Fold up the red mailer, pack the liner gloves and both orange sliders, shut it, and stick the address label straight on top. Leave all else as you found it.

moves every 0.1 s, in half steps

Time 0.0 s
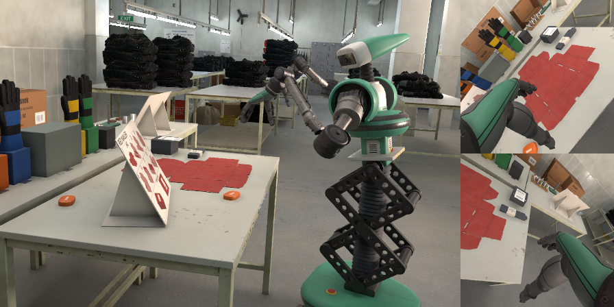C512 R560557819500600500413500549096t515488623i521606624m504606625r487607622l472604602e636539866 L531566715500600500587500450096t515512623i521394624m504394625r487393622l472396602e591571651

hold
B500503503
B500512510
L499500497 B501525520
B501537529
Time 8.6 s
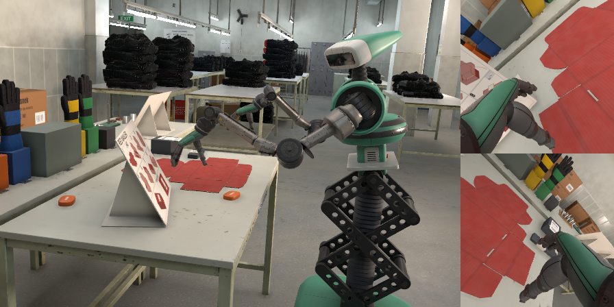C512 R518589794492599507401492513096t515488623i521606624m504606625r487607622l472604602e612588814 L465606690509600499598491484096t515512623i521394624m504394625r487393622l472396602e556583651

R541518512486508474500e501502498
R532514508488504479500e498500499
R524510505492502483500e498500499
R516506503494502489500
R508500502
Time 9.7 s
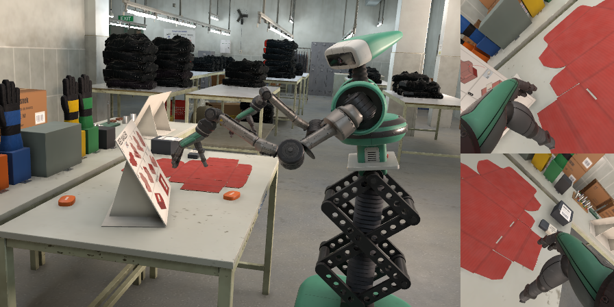C512 R518596797509600498402509516096t515488623i521606624m504606625r487607622l472604602e609588812 L466608690509600499598491484096t515512623i521394624m504394625r487393622l472396602e557584651

R410544523 L505528503
R412544523 L505528503
R414542524 L504526500
R414542524502500501500 L504528500
R417546523 L502528501
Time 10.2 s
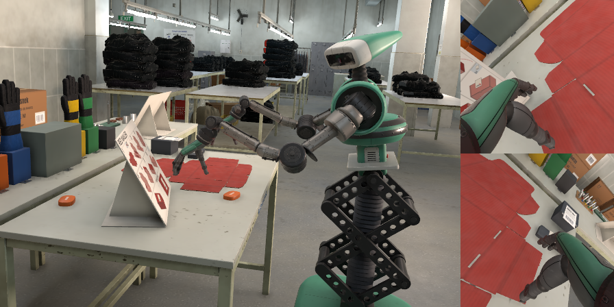C512 R495608804510600498402510516096t515488623i521606624m504606625r487607622l472604602e595581805 L467616691509600499598491484096t515512623i521394624m504394625r487393622l472396602e559587650

R442562515 L500528500
R472576509 L501528498
R491564505 L503526499
R500542500 L504526502
R503530499 L504526500
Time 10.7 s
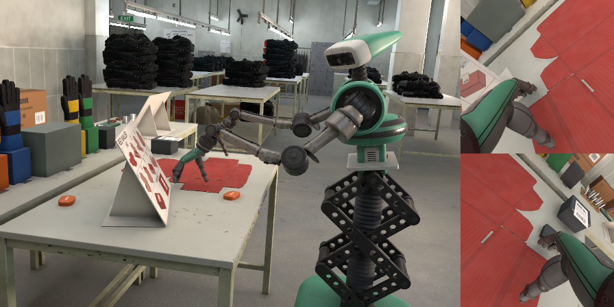C512 R487623806509600499402509516096t515488623i521606624m504606625r487607622l472604602e591579800 L467623691509600499598491484096t515512623i521394624m504394625r487393622l472396602e561590650

R504526500 L505526498
R510516498 L512516497
R519506498 L526512496
R531504503 L537510501
R542504508 L545508507m500506502
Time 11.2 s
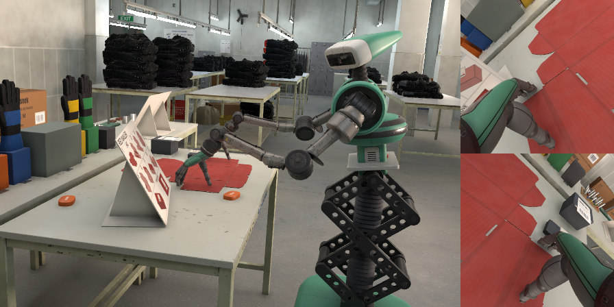C512 R491626806508600499402508516096t515488623i521606624m504609625r487607622l472604602e595584801 L471626690507600499598493484096t515512623i521394624m504388624r487393622l472396602e565593648

R550504512m500497501 L550508510m500507502
R551504513 L550508512m501509502
R550504512m500496501 L548508511m501509502
R548504511499502497500 L549508509m501510502
R550504506m500496501 L548508505m501509503
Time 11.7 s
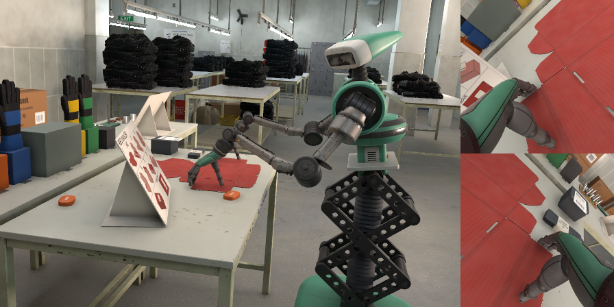C512 R503626808507600499402507516096t515488623i521606624m504608625r487607622l472604602e607590807 L483626693506600499599494484096t515512623i521394624m504391624r487393622l472396602e572598644

R551504499 L548510500498502495500m501509503
R552504493i500499500 L548510496m501509502
R552504493m499496501 L550510492499502493500
R550504492 L550510492
R551504490500502496500e543506517 L550510492m500509502
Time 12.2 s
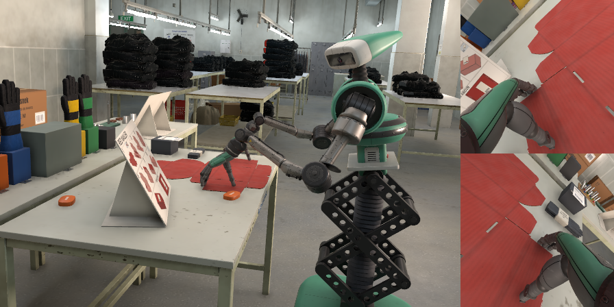C512 R516626807507600499402507517096t515488623i521606624m504607625r487607622l472604602e619595811 L495626692506600499598494483096t515512623i521394624m505393625r487393622l472396602e580601638

R553504491m500496501 L548510491501502494500
R552504493 L548510491
R552504493497502497500 L550510492
R550504492 L549510494m499508502
R551504495 L548512496499502493500
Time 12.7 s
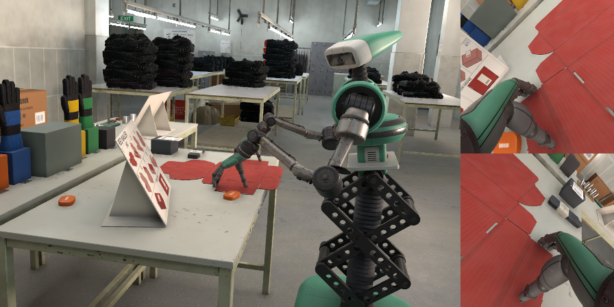C512 R528626805507600499402507518096t515488623i521606624m504606625r487607622l472604602e631596815 L506625690505600499598495482096t515512623i521394624m505394625r487393622l472396602e588603633

R551506499m501496500 L548512500e522500481
R553506505500502496500 L550512506
R552504506 L549512507
R551504508m500497501 L549512507497502492500
R547504508 L547512508m501509501
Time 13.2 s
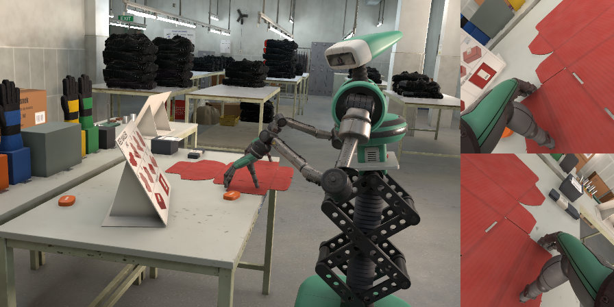C512 R543626806507600499402507519096t515488623i521606624m505605625r487607622l472604602e644595819 L519625691505600499598495481096t515512623i521394624m503393625r487393622l472396602e595604628

R531504503499502497500 L532512506m502510501
Rm499497501
R502504501m499497501
hold
R504504502t500502501i500493502m499498501r500497500l500498501 L506510501m501507502
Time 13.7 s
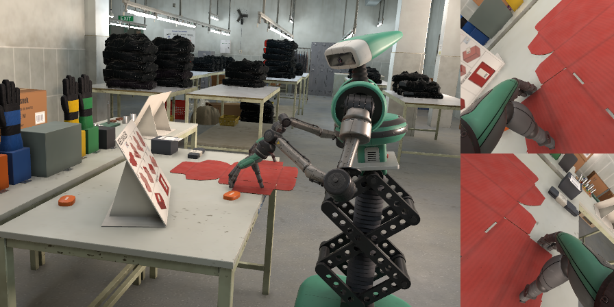C512 R546626806507600499402507520096t515488623i521606624m504605625r487607622l472604602e648594819 L522625692505600498598494481096t515512623i521394624m504395625r487393622l472396602e597604628

R512506499t500508501i500487501m499500500r500492500l500494503 L516510499m501506502
R519506498t500512501i500484501r500488500l500492504 L523512497
Rt500514501i500487500r500488500 L519512498
R507500499i500499500r500488500l501496502 L510506498m501508502
R503476499i500504500r500490500l501493503 L504482500
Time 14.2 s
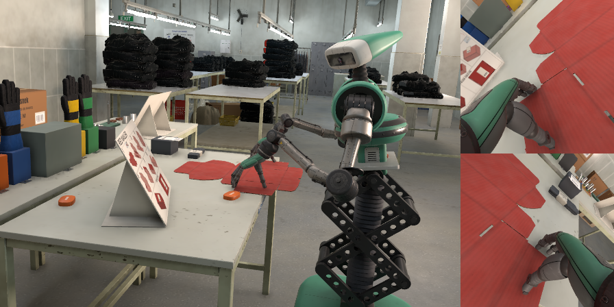C512 R549626806507600499402507520082t515502626i521590625m504608625r488592622l472596606e650594820 L525625692506600498598494480096t515512623i521394624m504394625r487393622l472396602e599604627

R502452496m500498500r500495500l501491503 L500458500501504494500
R501458470t500500498i500502500r500497500l500492502 L488462497503516499500m500499500
R501484441500500500500t500499499i500498500m500499500r500507500l500503499 L477484494504528502500m499494499
R501500426499500502500t500508501i500491501m500495501r500506500l499506498 L469498490505534503500m499493498
R500502423501500503500t500501500i500497500m500497500r500498500l500499500 L469498490506534505500
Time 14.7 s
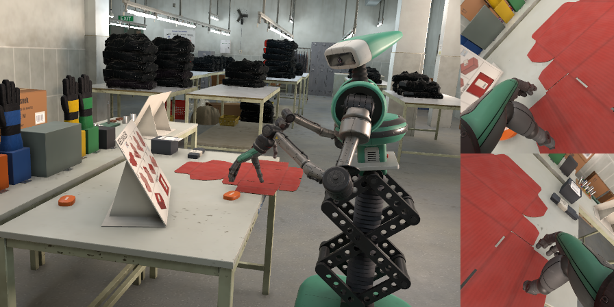C512 R549619796507600498402507520078t515505625i521591625m504604625r488591622l472592608e646595818 L521620691506600499593494463096t515512623i521394624m504396626r487393622l472396602e594601625

R502504424501500503500t500503500i500495500m500492500r500495500 L469498490506534505500
R501502426i500497500m500489500l500495501 L470498493506534505500
R503502427499500502500t500502499i500496500m500488500r500498500 L470498493506534505500
R502502424499500502500i500497500m500488500 L469500490506534505500
R502502424501500503500t500512499i500493500m500498500 L469500490506536505500
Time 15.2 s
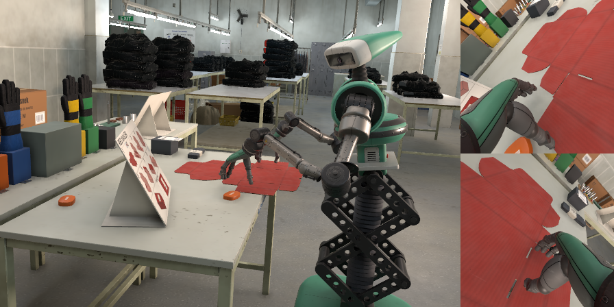C512 R550620776505600499402505521063t515509624i521585626m504590625r488586622l472587609e640601811 L513619689502600503576500436096t515512623i521394624m504394625r487393622l472396602e591597620

R501502426501500503500t501529496i500484499m500495500 L470500493506536505500
R501502426t500498500i500501500 L470500493506534505500
R501502426499500502500 L468500492506534505500
R501502426500500504500 L468498492506534505500
R501502426 L471498491506534505500
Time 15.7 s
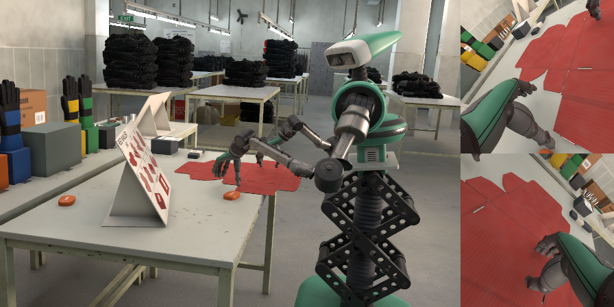C512 R550620756502600500402502521058t515511624i521584626m504585625r488585622l472587609e633607800 L504619687500600509552508415096t515512623i521394624m504394625r487393622l472396602e584594620

R502502424 L471500491506536505500
R504504425499500502500 L468500492506536505500
R501502426e475508460 L468498492506534507500
R500502432501500503500e474506461 L470498493506534507500
R502500457 L470498493505536504500
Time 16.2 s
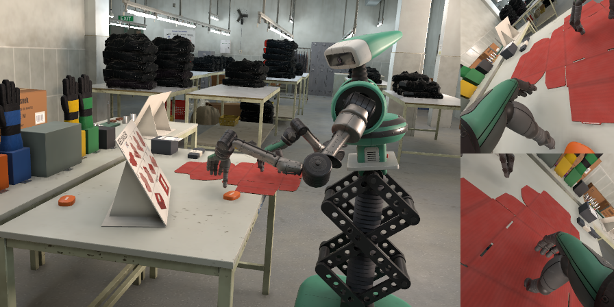C512 R550621736500600500402500521060t515509624i521584626m504585625r488585622l472587609e626609788 L496619685499599515521515403096t515512623i521394624m504394625r487393622l472396602e575590626

L472500494505534504500
R500500500 L482498496503520503500
hold
hold
hold
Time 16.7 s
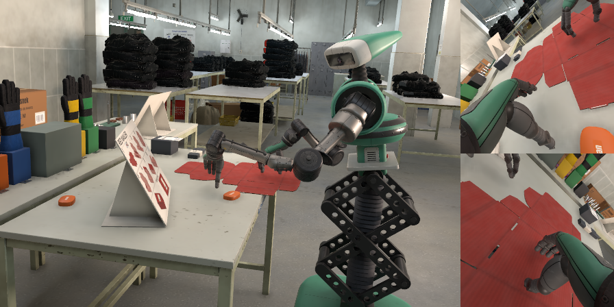C512 R550621734500600500402500521060t515509624i521584626m504585625r488585622l472587609e625610787 L492619684499599517505517402096t515512623i521394624m504394625r487393622l472396602e569588630

hold
Lt517491502i501493497m500497500
Lt548461497i502482491m500486498r499493498l499498499
Lt560431480i504469480m500471491r498479491l496494496
Lt540411460i505469477m500462482r496474486l492488490
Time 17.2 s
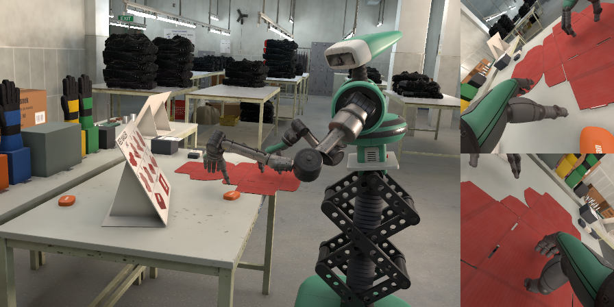C512 R550621734500600500402500521060t515509624i521584626m504585625r488585622l472587609e625610787 L492619684499599517505517402079t571466615i524371612m504373621r486380617l470393600e569588630

Lt498416453m500468480r496472481l490486487
Lt479445468i502493492m500484488l492487487
Lt483477485i501497496m500492492r499490490l495491490
Lt489493497i500497496r499495495
R501502498 L500506500502500501500t495498500i500497496
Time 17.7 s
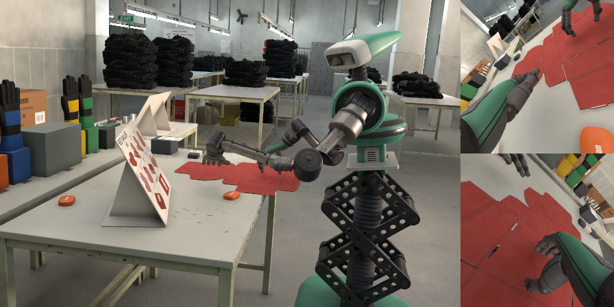C512 R550621734500600500402500521060t515509624i521584626m504585625r488585622l472587609e625610787 L492619684499599517505517402030t558398575i526360601m504347602r482355598l461380589e569588630

R507516494498502495500 L504534506506504501500l499497496
R513532491496504489500 L507560510511506501500i500497496r500500499
R510536492497504492500 L506548507r500501500
R504532495500502500500 Lt500499499
R507528499504500511500
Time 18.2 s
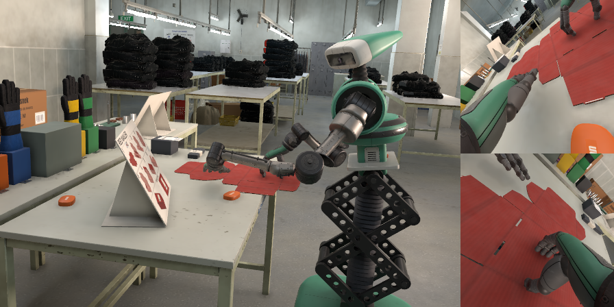C512 R552626733500600499403501524059t515509624i520583625m503584625r488585622l472587609e628611786 L493628686499597522503522403028t556396575i526360601m504346602r482358601l461380589e570591632

R509528500505498518500m501501501 Li501497496r500501500
R507528499507498523500 Lr500497496
R507528499508500526500 Lt501500500
R507528499506500525500t499500501i501501500
R504530500506498525500m501501501e525496527
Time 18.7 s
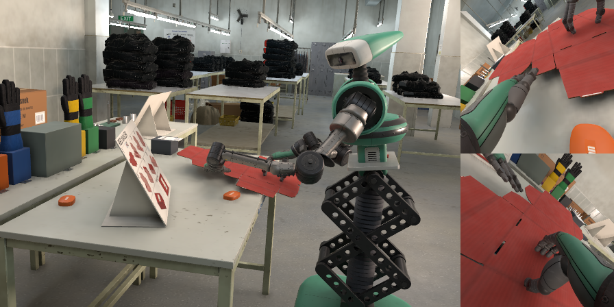C512 R553627732477597504406477524059t515510624i521584625m504584625r488585622l472587609e635611791 L493628686499598522503522403029t557397574i527359601m504346602r483358602l461380589e570591632

R503530499508498526500i501501500e521494525 Lt497499500
R502530501508500526500 Lt496499500
R500530500508500526500
R498530499507498523500t499499500 L497504505t500500501
R496528500505498513500i501501501m501501502 L504514530503500499500t501500500
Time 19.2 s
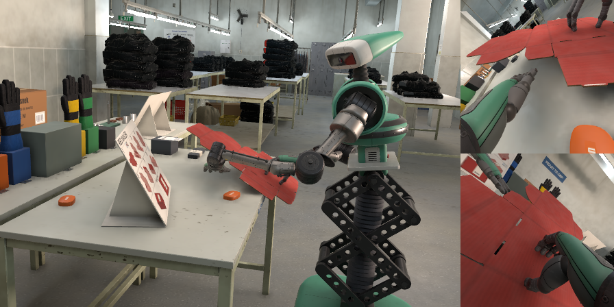C512 R553628732452587509416451522059t515510625i521584625m504585625r488585622l472587609e641610796 L493627686499598522503522403028t554396574i527359601m504346602r483358602l461380589e570591632

L510524560504500500500
L512526574504500500500
Rt499497500 L511522576504500500500
Rm502500501 L513516577504500500500
L515510577
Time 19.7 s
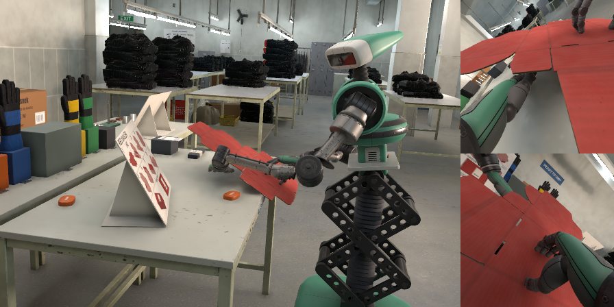C512 R554628732449586510417449522059t515511624i521584626m504585625r488585622l472587609e642610796 L498633706499597526503526403028t555396574i527359601m504346602r483358601l461380588e572596639

L515508577503500499500
R490522502501498494500t500496500m501499501 L512506574503500499500
R489520504499498484500 L501506547
R488518503497498472500 L490504517
R488518503496498465500i501501499 L485504504
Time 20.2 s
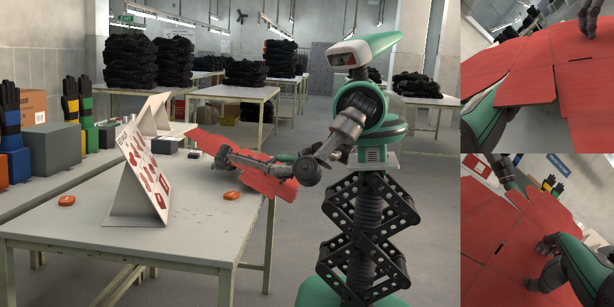C512 R553627732459591508412459522059t515510624i521584626m505584625r488585622l472587609e640610795 L500634719499596527503527404028t555396574i527359601m504346602r483358601l461380588e571598646

R488518503494498464500t499496500 L486502502
R489520504494498464500m500500502e471502487
R490520502494500464500
R493520501493500462500t500501500
R493522501494498460500t500502500i502502501m499501503
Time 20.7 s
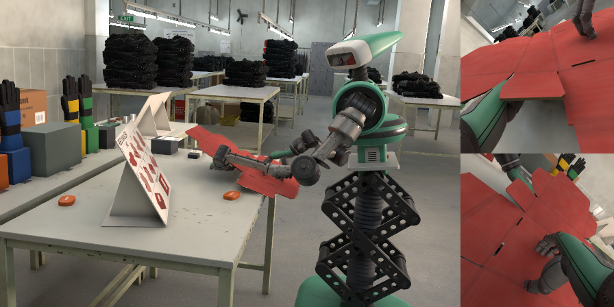C512 R552626732484599503404484524061t515507624i521583624m505583625r488585622l472587609e633611790 L499634719499596527503527404028t555396574i527359601m504346602r483358601l461380588e570597647

R492524503492498459500m499502503
R495528502494498460500t500502500i502503502
R499532502496498470500i502505502m499504503
R502534501
Ri502506501m499506502 L497498501
Ri502507501
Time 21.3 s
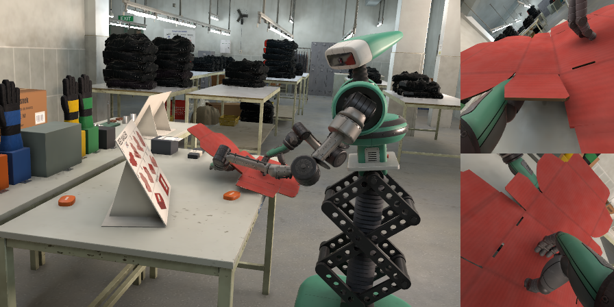C512 R551624733499600499403500524057t515509624i521581625m504581626r488585622l472587609e628611786 L498634719499596527503527404028t555396575i527359601m504346602r483358601l461380588e570597647

Rm499507502 L499496502
Ri503508500m499507501 L512484499500502500500
L527474495500504500500
Ri503509500m499508501 L538474493500506500500
Rm499508501 L544482491500508500500t504501499
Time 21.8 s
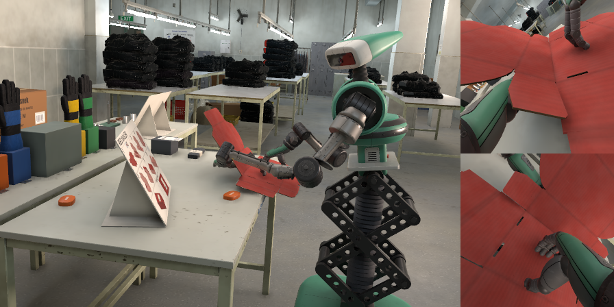C512 R552624732499600499403500524058t515509624i520582625m504582625r488585622l472587609e628611786 L503630718500596528501528404027t551395575i527359601m504346602r483358601l461380588e573598643

Ri503509501m499508501 L545490492500508500500t505501499
R502534501i504509501m499508501 L546498490497506501500t506502498
L546508490499508502500t508502498
L543516489500508500500t509503498
Rm499506502 L529514494t512504499i500498497
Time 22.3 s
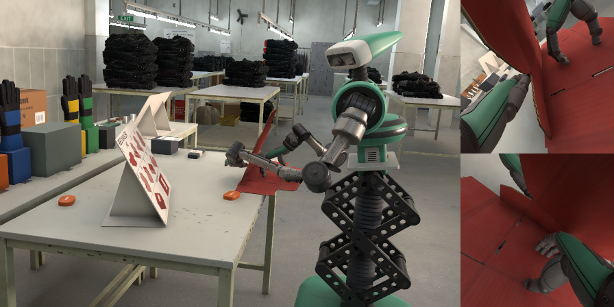C512 R552625732501600499403501524061t515509624i522586626m504586625r488585622l472587609e628611786 L515629716501596528496528404025t548393574i527359601m504346602r483358601l461380588e579601637

L508510497
Ri501503500m499505502 L466500498500498500500t508503500i500497496
Ri500502500 L431494492500494500500t509504500i500497496
Ri500501500m499505502 L420502478499492502500
Ri500501500 L424516459499492502500
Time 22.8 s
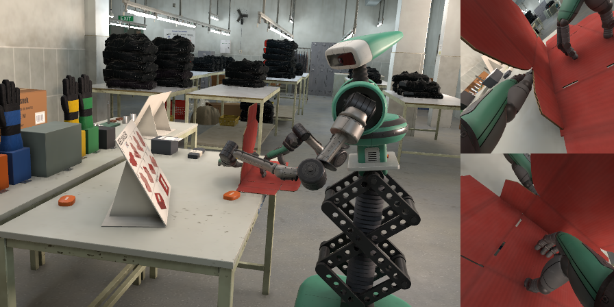C512 R552626732501600499403501523062t515509624i522587626m503585625r488585622l472587609e628611786 L505629714501596528499528404029t558397573i526360601m504346602r483358601l461379588e574598640

Ri499500500m500505502 L435516439497494501500t505503501
L446504427496498500500t501501501
Ri500499500 L456488423493500501500t499500501
Ri500498500m501505502 L468474426493502501500
Ri499498500 L484454435491504500500t497498500
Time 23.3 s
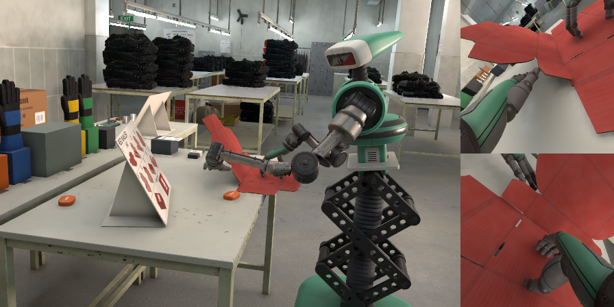C512 R552626732501600499403501523061t515509624i522587625m503585625r488585622l472587609e628611786 L492628695499597524501524403030t560398575i526360601m504346602r483358601l461379588e568592637

Rm501505503 L496440447489504499500t496498500
Ri499497500 L501458470t496498500
hold
Ri499496500m502505503 Lt501500500m501500500
Ri498496500 Lt501500500
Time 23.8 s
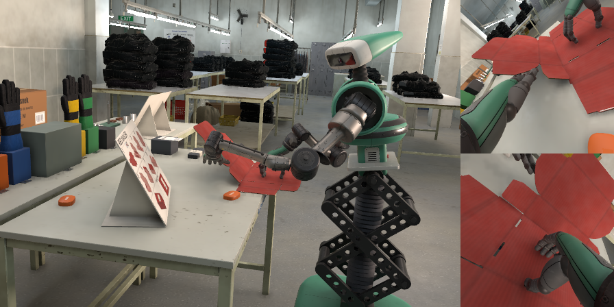C512 R552626733501600499403501523060t515509624i522586625m504584625r488585622l472587609e628611786 L492619688500598519499519402029t557397575i526360601m504346602r483358601l461379588e566588633

hold
Rm501506503
Ri499497500 L496502500t498499500
hold
Rm501507503
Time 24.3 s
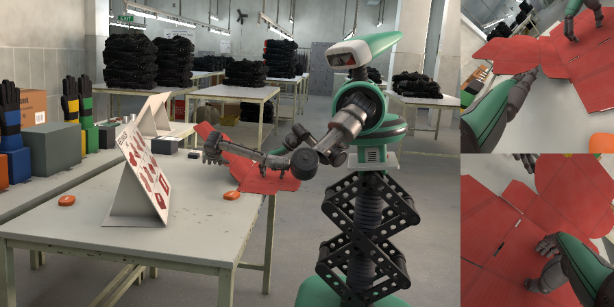C512 R552626733501600500403501524060t515509624i520584625m504584625r488585622l472587609e628611786 L491619688500598519499519402028t557397574i526360601m505346602r483358601l461379588e566588633

Lt501500500
Ri500497500
Lt499500500
Lt501501501i500498498r500499499l500499499
Lt515516510i499506506m500507506
Rm501508503 Lt521545528i497515513m499521516r501505504l501501501
Lt503574543i496527520m499531518r503521515l505507507
Ri501497500 Lt462591541i496527517m499531515r504528518l509514513
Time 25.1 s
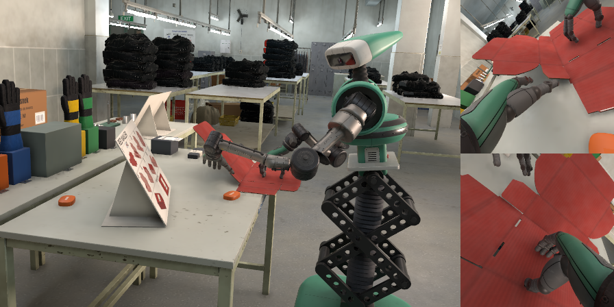C512 R552626733501600500403501524060t515509624i521584625m504584625r488585622l472587609e628611786 L492619688500598519499519402059t574449608i523378616m504371619r485370612l463382591e566588633

Lt440578524m500526508r503525513l509511510
Lt455547507i499511505m500517505r502513506l506508506
Lt474521497r501509503l503505503
Lt492508498m500504501l502504503
Rm500509503 L497502501499500497500t494503499
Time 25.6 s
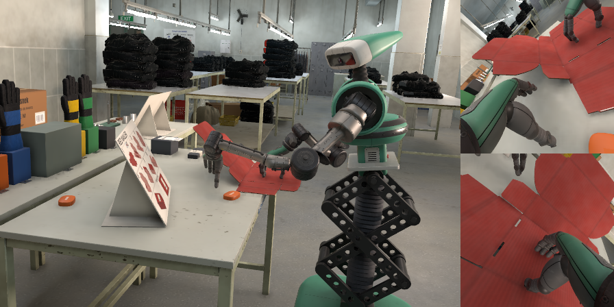C512 R552626733501600500403501524060t515509624i521584625m504584625r488585622l472587609e628611786 L492619688500598519499519402096t517511623i521394624m504393625r487393622l471394601e566588633

L497500501501492489500r500501500l501503502
Ri500498501 L497498501504484478500l500501501
L498498504504480471500
L498498504503480470500
Ri500498500 L498496504503478470500
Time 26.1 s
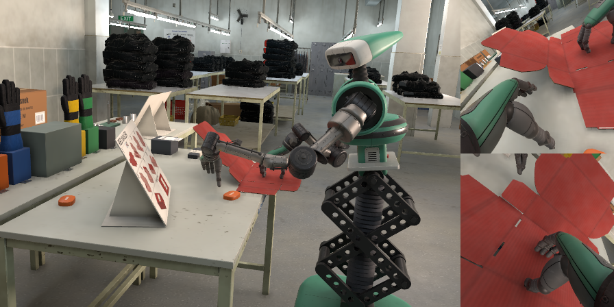C512 R552626733501600499403501524060t515509624i521584626m504584625r488585622l472587609e628611785 L492619689516596522516520403096t515512623i521394624m504394625r487393622l471396602e565587635

L499496502504478471500
L499498502504480471500
L499498502505480469500
L499498502505478469500
Rm500509502 L499498502504478471500
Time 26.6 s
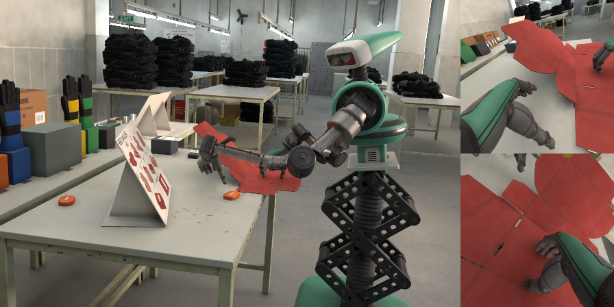C512 R552626733501600500403501524060t515509624i521584626m504584625r488585622l472587609e628611785 L494617689537587533542515411096t515512623i521394624m504394625r487393622l471396602e564587637

Ri500499500 L499498502503480470500
L501498503504480471500
L502500505506480472500
L502504510509482471500
L505510513513482473500
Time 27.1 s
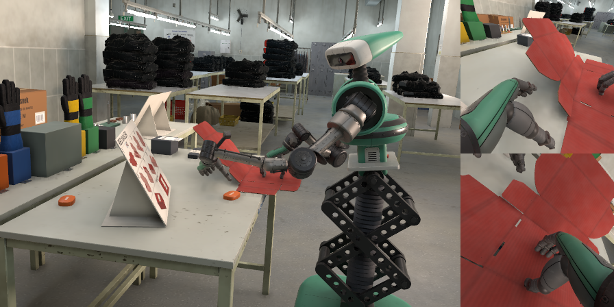C512 R552626732501600499403501524060t515509624i521584626m504585625r488585622l472587609e628611786 L495616691552572546560507421096t515512623i521394624m504394625r487393622l471396602e564588637

Ri501498499 L507512519518482475500
L509514519521484474500
L510514522519484473500
L511514529515484476500
Ri500500501 L513512539515486481500
